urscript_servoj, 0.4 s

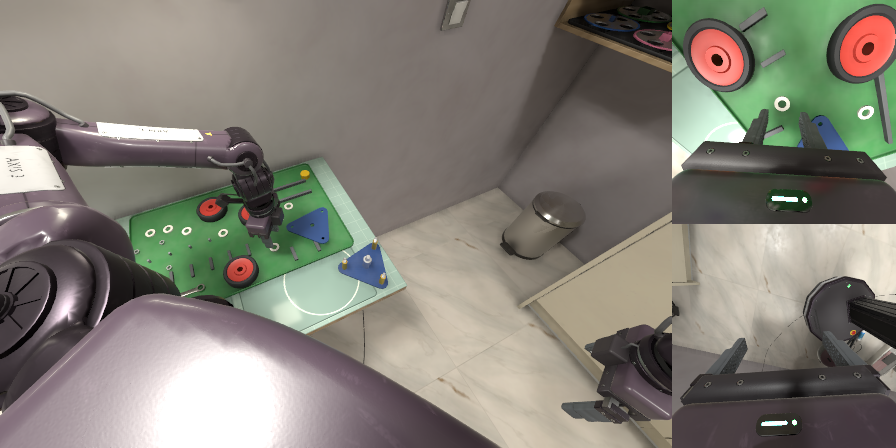R joints 127 68 -136 128 -73 4 69, 365 -290 972, 0 0 -100, -97 25 0, 110. L joints 100 78 -126 109 -64 -6 50, 376 391 861, 0 0 -100, 93 38 0, 44. Torso joints 771. Base. Head 30 54. Camera 118 37 1472, 51 29 -81, 50 -87 0
servoj([2.2190, 1.1832, -2.3702, 2.2259, -1.2788, 0.0730, 1.2088]) # right
rq_move(0) # right
servoj([1.7404, 1.3669, -2.2033, 1.9002, -1.1097, -0.1132, 0.8809]) # left
rq_move(153) # left
set_torso([0.771])
set_base([0.000, 0.000, 0.0000])
set_head([0.5248, 0.9428])

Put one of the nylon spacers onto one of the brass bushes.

servoj([2.2301, 1.1803, -2.3820, 2.2268, -1.2744, 0.0761, 1.2097]) # right
servoj([1.5416, 1.3340, -2.1149, 1.8437, -1.0126, -0.1528, 0.8528]) # left
set_base([0.000, 0.000, -0.0001])
set_head([0.5231, 0.9418])
